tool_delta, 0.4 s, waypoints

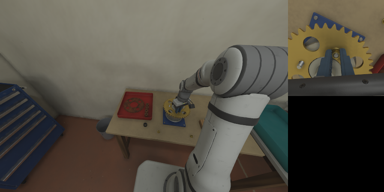R 250 556 451, 0 100 0, -93 0 -37, 14. Base. Head 10 42. Camera 703, 0 67 74, 100 0 0

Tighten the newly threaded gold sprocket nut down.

R500500501500500498515 E499500
